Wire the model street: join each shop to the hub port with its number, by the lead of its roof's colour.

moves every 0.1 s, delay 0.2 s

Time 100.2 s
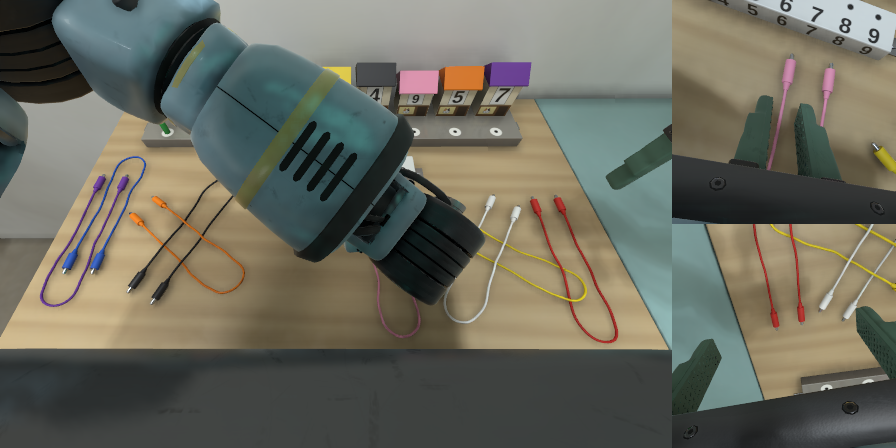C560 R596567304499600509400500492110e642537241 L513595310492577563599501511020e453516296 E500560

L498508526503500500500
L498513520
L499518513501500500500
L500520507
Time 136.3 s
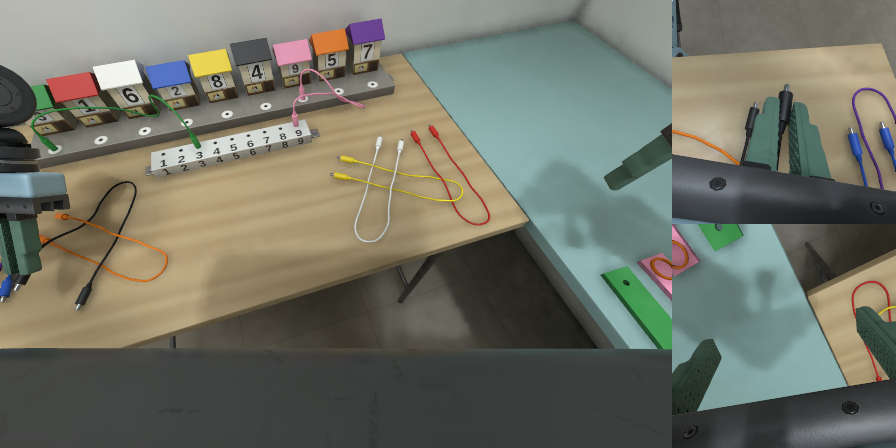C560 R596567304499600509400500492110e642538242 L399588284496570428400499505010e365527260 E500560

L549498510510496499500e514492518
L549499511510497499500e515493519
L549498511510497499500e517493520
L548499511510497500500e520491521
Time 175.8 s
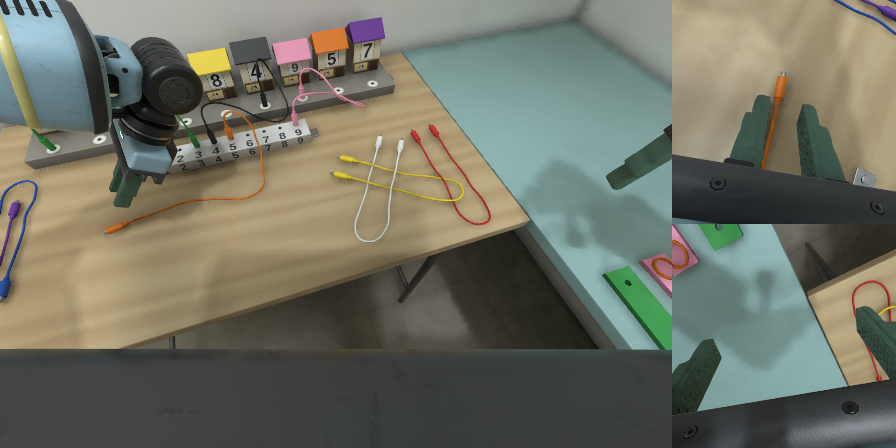C560 R596567304499600509400500492110e642537242 L409595315440571463448500585024e392523287 E500560

L488521492
L494522496
L497519498
L499515499
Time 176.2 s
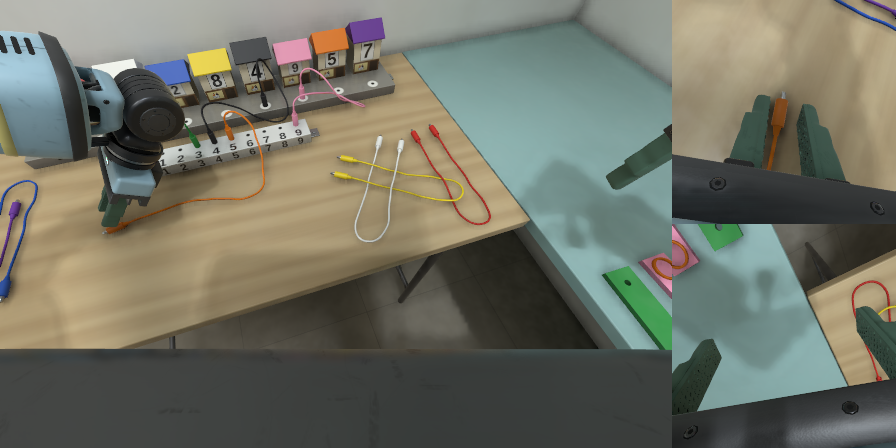C560 R596567304499600509400500492110e642537242 L403603311440571464448500586024e388527284 E500560

L499511499
L499506500
hold
hold
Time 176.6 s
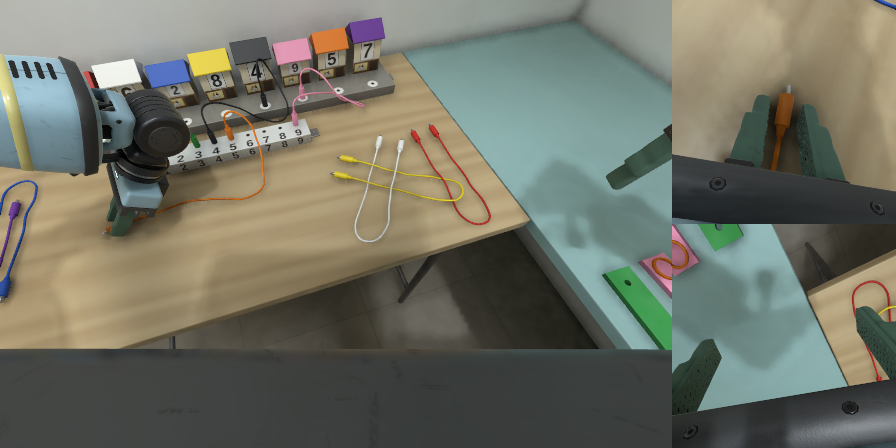C560 R596567304499600509400500492110e642537242 L402608311440571464448500586024e388530285 E500560

hold
L500501500
L500502500
hold
hold
L500503500500500500476
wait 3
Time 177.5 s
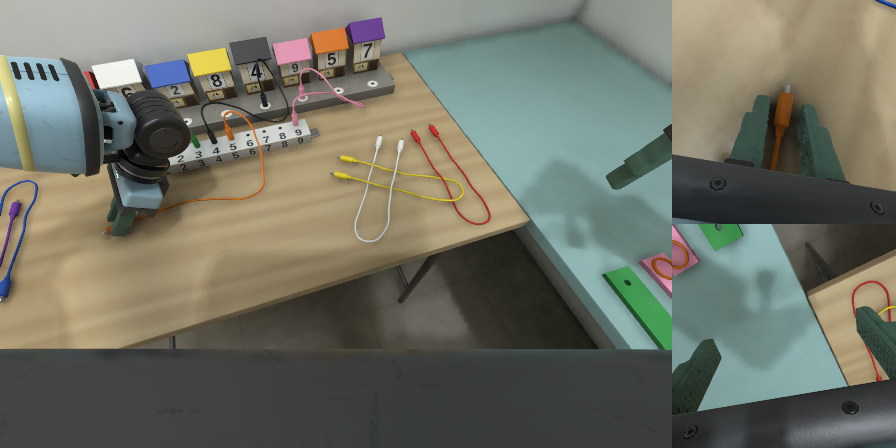C560 R596567304499600509400500492110e642538242 L402608311439571464448500586024e388530285 E500560

hold
hold
hold
hold
hold
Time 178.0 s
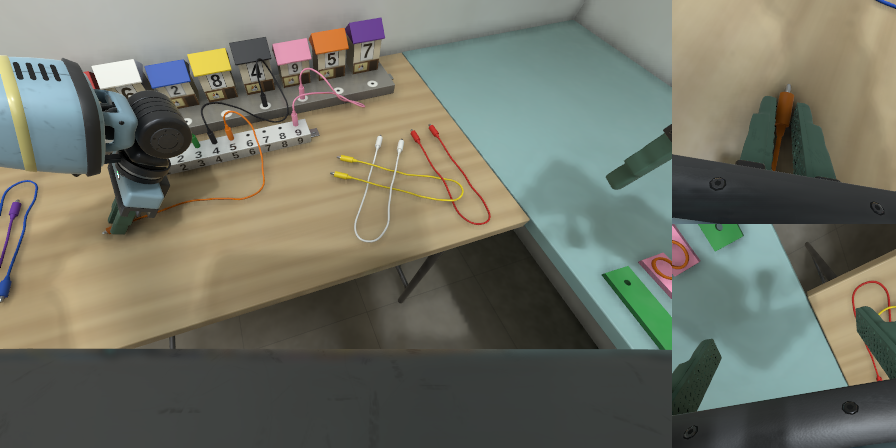C560 R596567304499600509400500492110e642537242 L402608311439571464448500586010e388530285 E500560

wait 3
L500487500
L502472502501500498500e495483495
L513464511503497494500e499480496
L525467519505494491500e505482500
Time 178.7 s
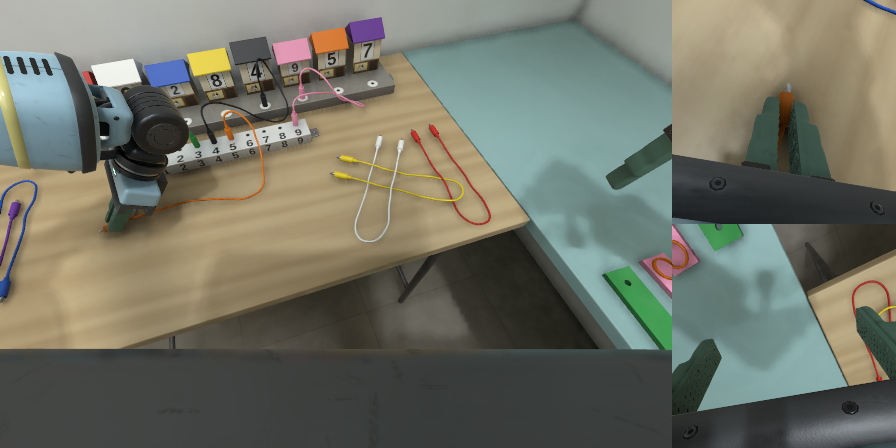C560 R596567304499600509400500492110e642538241 L403603311440572464448500586010e387527284 E500560

L532478525507492489500
L536487529509492488500
L536492530510492487500
L536492530511492487500
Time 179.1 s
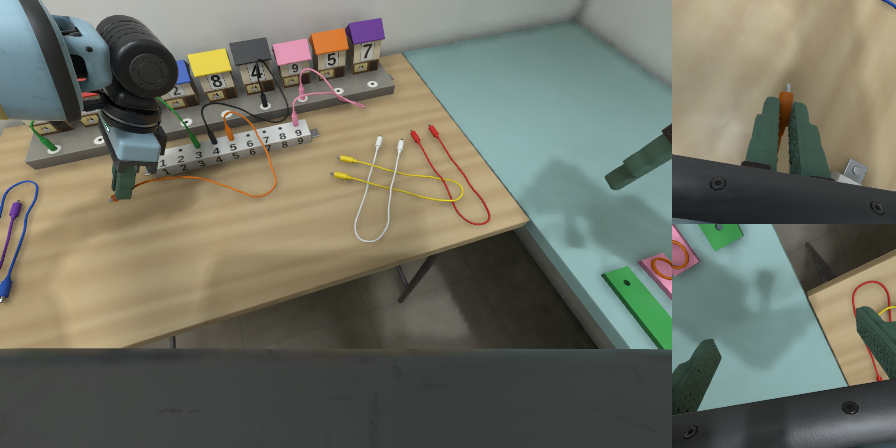C560 R596567304499600509400500492110e642538242 L416592321456584467440500580010e391522286 E500560

L536493530511491488500
L537493530511492488500e515497508
L537493530512492488500
L536491531512491489500
